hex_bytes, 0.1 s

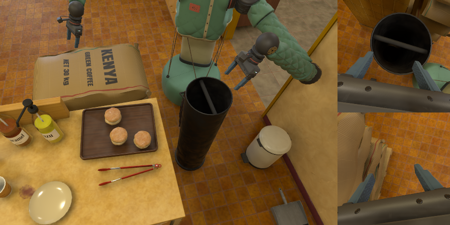R -561 1024 1151, -32 91 -28, -65 0 76, 85. L 320 800 685, -45 88 -15, -32 0 95, 85. Camera 1744, 3 85 53, 100 -4 0

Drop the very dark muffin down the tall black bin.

8047F88068008007FF3AB7FC7F87FC8008007FF3AE
